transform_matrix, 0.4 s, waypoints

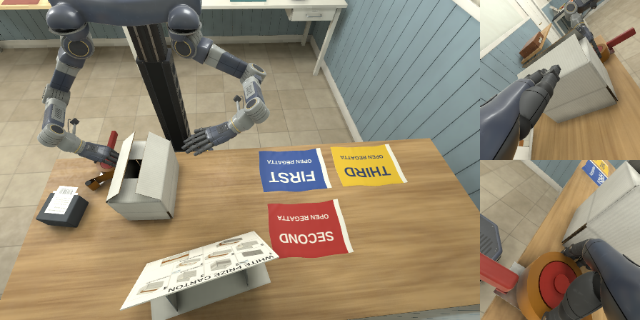R 395 -173 851, 0 0 -100, 0 100 0, 96, tips 16 -13 123, 21 106 124, 4 104 126, -13 99 122, -28 100 104. L 452 291 1018, 6 -28 -96, -24 93 -29, 30, tips 56 -104 74, 27 -143 97, 4 -153 102, -17 -145 97, -40 -124 84. Base. Camera 981 352 1745, -54 6 -84, 5 100 3
right matrix: -1.000 -0.004 -0.003 0.395 -0.004 1.000 -0.004 -0.173 0.003 -0.004 -1.000 0.851; gripper: 0.096; thumb: 0.016 -0.013 0.123; index: 0.021 0.106 0.124; middle: 0.004 0.104 0.126; ring: -0.013 0.099 0.122; little: -0.028 0.100 0.104
left matrix: -0.968 -0.241 0.064 0.452 -0.249 0.926 -0.282 0.291 0.009 -0.289 -0.957 1.018; gripper: 0.030; thumb: 0.056 -0.104 0.074; index: 0.027 -0.143 0.097; middle: 0.004 -0.153 0.102; ring: -0.017 -0.145 0.097; little: -0.040 -0.124 0.084
base: 0.000 0.000 0.000

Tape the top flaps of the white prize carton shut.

right matrix: -1.000 -0.001 -0.002 0.419 -0.001 1.000 0.002 -0.172 0.002 0.002 -1.000 0.873; gripper: 0.088; thumb: 0.015 0.029 0.127; index: 0.020 0.081 0.129; middle: 0.004 0.089 0.126; ring: -0.012 0.095 0.122; little: -0.027 0.100 0.104
left matrix: -0.968 -0.241 0.063 0.452 -0.249 0.926 -0.283 0.291 0.010 -0.289 -0.957 1.018; middle: 0.004 -0.154 0.102; ring: -0.018 -0.145 0.097
